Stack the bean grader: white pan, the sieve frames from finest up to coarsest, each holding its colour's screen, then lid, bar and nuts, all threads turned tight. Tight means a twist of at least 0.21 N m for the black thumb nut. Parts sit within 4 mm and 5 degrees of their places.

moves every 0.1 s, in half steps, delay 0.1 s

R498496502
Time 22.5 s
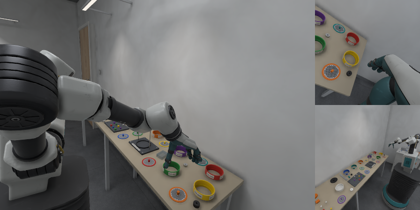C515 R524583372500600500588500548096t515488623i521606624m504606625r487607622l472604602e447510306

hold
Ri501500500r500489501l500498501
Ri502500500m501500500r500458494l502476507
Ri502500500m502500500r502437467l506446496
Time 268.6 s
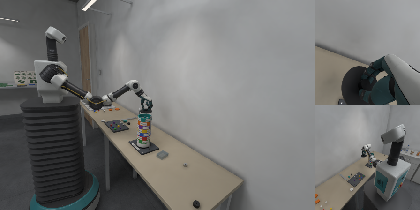C515 R483586544500600500594500533018t515529624i524562625m507561625r490543556l478542551e390573524

R537452429500482500500
R528464421500482500500
R508476414500480500500
R489482411500480498500
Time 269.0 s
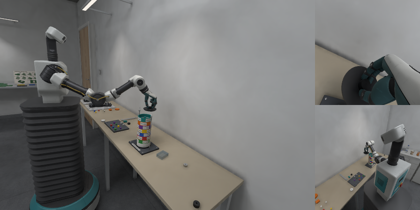C515 R491577530500600500589500545018t515529624i524562625m507561625r490543556l478542551e399563513

R466488414500482498500
R452492428500484500500
R456502453500488500500
R471512476500492500500
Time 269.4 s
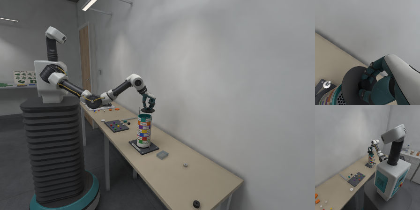C515 R486575512500600500582500557018t515529624i524562625m507561625r490543556l478542551e397566497

R487522492
R494524499
R498516502500500502500
hold
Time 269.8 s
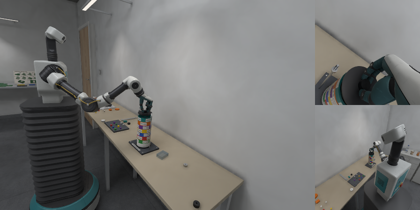C515 R482581509500600500580500560018t515529624i524562625m507561625r490543556l478542551e394570491

hold
hold
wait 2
R496500501
R498504502
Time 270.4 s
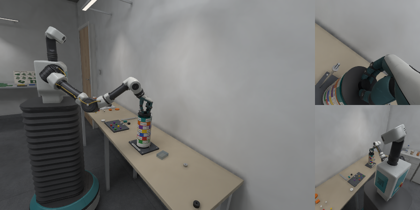C515 R482581509500600500580500560018t515529624i524562625m507561625r490543556l478542551e394570491

R498508500
R498510502
R496510501
R496508501
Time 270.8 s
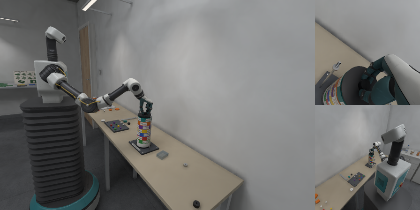C515 R482583509500600500580500560018t515529624i524562625m507561625r490543556l478542551e393571491

hold
R496498499
hold
hold
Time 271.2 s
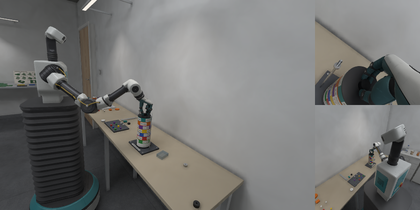C515 R482585509500600500580500560018t515529624i524562625m507561625r490543556l478542551e393571491

hold
Rt501511497i499494498m500495498
R498490502t500501500i500499500m500499500
R498474502t500498500i500502500m500502500
R496458501t500496500i500504500m500504500
R492454501t500491500i500512500m500512500r500499502l500499501
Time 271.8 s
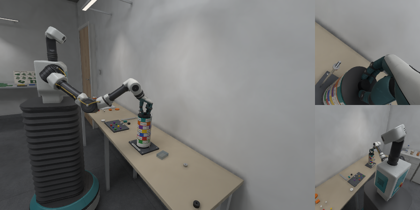C515 R482581509500600500580500560023t515526625i524564626m507564625r490543556l478542551e394569491

R486460500500496500500t500490500i500512500m500513500r501497503l501498505
R466472499500488500500t500494500i500508500m500509500r500498506l500499503
R444482496500482500500t500499500r500499504l501498504
R420494492500474500500m499500500r500500503l501498503
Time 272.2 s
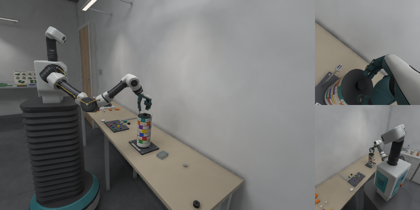C515 R478575509500600500577500564043t515518625i524575626m507576626r490540560l478540555e394568489

R404504492500468500500r500500502l501499503
R400516494502464500500r500500502
R403522498502464500500r500500502l500500502
R421524501502470502500r500500502
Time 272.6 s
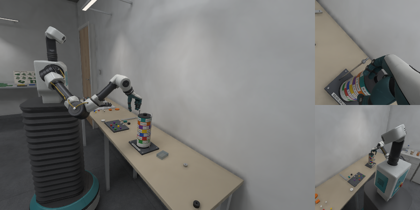C515 R459577507501600500561500579042t515519625i524575626m506575626r490540563l479539558e384573472

R445522504502480502500r500500502
R471512504500490502500
hold
R497498504
